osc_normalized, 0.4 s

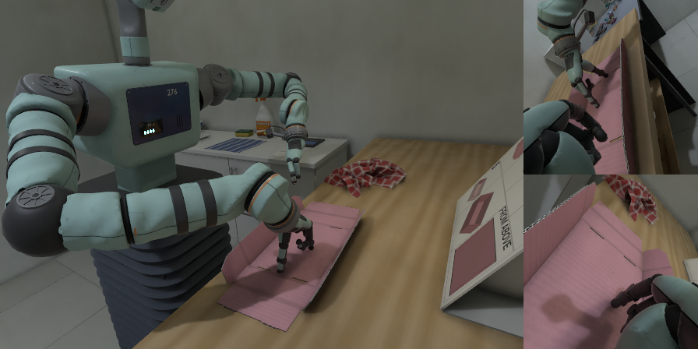R 497 -47 12, -1 -1 -100, 22 98 -1, 59, tips 13 -10 103, 15 86 105, 5 37 62. L 375 172 71, 4 -7 -100, -49 87 -8, 29, tips 13 -10 91, 13 -68 91, 5 -37 63. Base. Camera 746 -498 376, -54 77 -34, 83 55 -8

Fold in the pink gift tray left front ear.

[0.000, 0.000, 0.000, 0.000, 0.000, 0.000, -0.40, 0.000, 0.000, 0.000, -0.017, -0.020, -0.001, 0.000, 0.000, 0.000, -0.022, 0.064, 0.002, 0.001, 0.009, -0.102, 0.27, 0.000, 0.000, 0.000, 0.000, 0.000, 0.000, 0.000, 0.000, 0.000, 0.000, 0.000, 0.000]
